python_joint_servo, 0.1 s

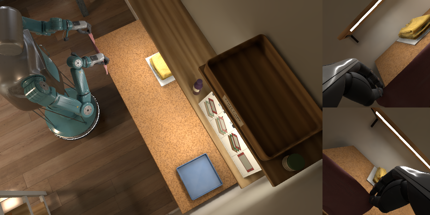R joints 31 21 -42 139 -2 -107 45, 427 -118 183, 22 0 -98, 98 1 22, 0, tips 15 44 122, 21 57 125, 4 55 124. L joints 25 18 -36 140 -5 -106 38, 426 132 182, 21 0 -98, -98 0 -21, 0, tips 16 -45 121, 22 -57 125, 4 -54 123. Torso joints 325. Base. Camera 393 -973 1698, 14 27 -95, 89 -47 -1
right.servo_j([0.539, 0.363, -0.734, 2.426, -0.043, -1.863, 0.784])
right.gripper.move(0.000)
right.move_thumb(0.015, 0.044, 0.122)
right.move_index(0.021, 0.057, 0.125)
right.move_middle(0.004, 0.055, 0.124)
left.servo_j([0.444, 0.313, -0.623, 2.450, -0.086, -1.847, 0.662])
left.gripper.move(0.000)
left.move_thumb(0.016, -0.045, 0.121)
left.move_index(0.022, -0.057, 0.125)
left.move_middle(0.004, -0.054, 0.123)
torso.move(0.325)
base.move(0.000, 0.000, 0.000)

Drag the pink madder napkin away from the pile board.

right.servo_j([0.501, 0.380, -0.761, 2.462, -0.087, -1.852, 0.801])
right.move_thumb(0.016, 0.050, 0.120)
right.move_index(0.021, 0.051, 0.123)
right.move_middle(0.004, 0.055, 0.123)
left.servo_j([0.400, 0.329, -0.646, 2.488, -0.130, -1.831, 0.681])
left.move_thumb(0.017, -0.054, 0.117)
left.move_index(0.021, -0.047, 0.121)
